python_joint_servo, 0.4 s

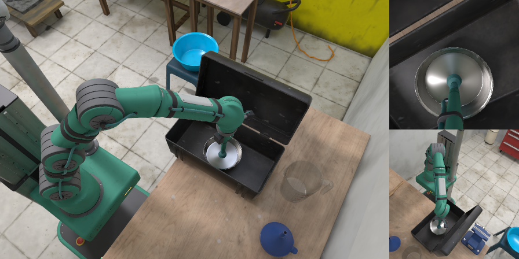R joints -49 25 10 90 -17 65 140, 426 430 16, 0 0 -100, 95 -32 0, 0. Torso joints 514. Camera 620 -21 1065, -29 40 -87, 83 55 -2
arm.servo_j([-0.862, 0.435, 0.166, 1.571, -0.304, 1.140, 2.444])
arm.gripper.move(0.000)
torso.move(0.514)

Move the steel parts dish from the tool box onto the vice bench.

arm.servo_j([-0.863, 0.406, 0.129, 1.547, -0.341, 1.249, 2.410])
